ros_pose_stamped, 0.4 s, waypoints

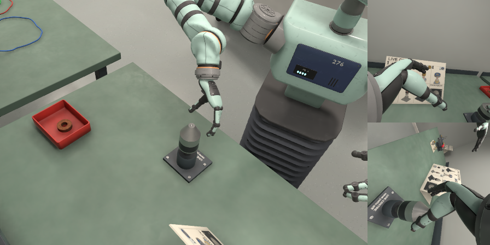R 458 -244 185, 38 -22 -90, 50 87 0, 81, tips 13 -8 104, 20 86 105, 5 87 106. L 563 96 349, 0 -84 -55, -100 5 -8, 81, tips 13 10 103, 18 -89 104, 3 -89 105. Base. Camera 993 -79 806, -61 -25 -75, -46 88 8
right_pose: {position: {x: 0.4576, y: -0.2438, z: 0.1848}, orientation: {x: 0.251, y: 0.942, z: -0.057, w: 0.216}}
right_gripper: {position: 0.0806}
right_thumb: {thumb_x: 0.0126, thumb_y: -0.0079, thumb_z: 0.1041}
right_index: {index_x: 0.0202, index_y: 0.0859, index_z: 0.1053}
right_middle: {middle_x: 0.0055, middle_y: 0.0867, middle_z: 0.1057}
left_pose: {position: {x: 0.5626, y: 0.0961, z: 0.3487}, orientation: {x: 0.591, y: -0.651, z: 0.352, w: 0.322}}
left_gripper: {position: 0.0806}
left_thumb: {thumb_x: 0.0127, thumb_y: 0.0103, thumb_z: 0.1033}
left_index: {index_x: 0.0178, index_y: -0.0890, index_z: 0.1043}
left_middle: {middle_x: 0.0034, middle_y: -0.0895, middle_z: 0.1053}
base: {forward: 0.0000, left: 0.0000, turn_left: 0.000}

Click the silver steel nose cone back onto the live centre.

right_pose: {position: {x: 0.4191, y: -0.2313, z: 0.2309}, orientation: {x: 0.251, y: 0.942, z: -0.057, w: 0.214}}
right_thumb: {thumb_x: 0.0128, thumb_y: -0.0076, thumb_z: 0.1043}
right_index: {index_x: 0.0201, index_y: 0.0858, index_z: 0.1054}
right_middle: {middle_x: 0.0055, middle_y: 0.0858, middle_z: 0.1058}
left_pose: {position: {x: 0.5629, y: 0.0959, z: 0.3485}, orientation: {x: 0.591, y: -0.651, z: 0.352, w: 0.321}}
base: {forward: 0.0000, left: 0.0001, turn_left: 0.000}
